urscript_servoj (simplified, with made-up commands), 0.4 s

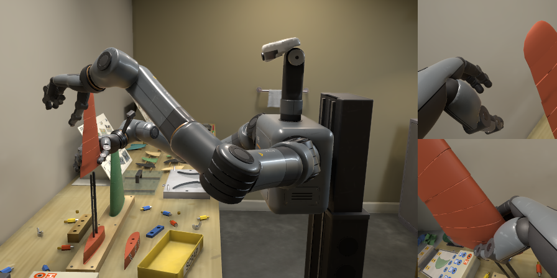R joints 40 41 -25 111 66 -46 71, 631 -6 290, -4 92 -39, 100 6 5, 25, tips 20 27 125, 26 69 124, 6 69 123, -17 94 121. L joints 74 70 -38 105 75 -55 27, 666 140 457, 43 -25 -87, -75 43 -50, 56, tips 17 -10 124, 27 -83 125, 6 -83 125, -13 -40 66. Torso joints 595. Base. Camera 362 1148 610, -6 -98 -21, -100 6 2
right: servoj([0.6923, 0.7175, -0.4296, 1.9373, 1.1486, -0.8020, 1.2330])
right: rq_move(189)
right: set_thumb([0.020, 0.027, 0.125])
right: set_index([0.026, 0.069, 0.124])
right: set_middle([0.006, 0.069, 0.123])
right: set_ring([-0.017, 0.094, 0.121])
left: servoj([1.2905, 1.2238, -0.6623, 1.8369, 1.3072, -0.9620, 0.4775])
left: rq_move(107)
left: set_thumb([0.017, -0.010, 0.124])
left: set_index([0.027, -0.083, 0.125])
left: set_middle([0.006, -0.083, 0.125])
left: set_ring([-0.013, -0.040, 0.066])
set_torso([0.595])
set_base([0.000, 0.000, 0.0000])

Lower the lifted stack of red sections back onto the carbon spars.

right: servoj([0.6730, 0.7139, -0.4352, 1.9402, 1.1400, -0.7885, 1.2234])
right: rq_move(228)
right: set_thumb([0.023, 0.050, 0.118])
right: set_index([0.025, 0.059, 0.121])
right: set_middle([0.006, 0.059, 0.120])
left: servoj([1.2917, 1.2234, -0.6615, 1.8372, 1.3037, -0.9599, 0.4759])
left: rq_move(106)
left: set_thumb([0.017, -0.011, 0.124])
left: set_index([0.027, -0.082, 0.125])
set_base([0.000, 0.000, -0.0004])
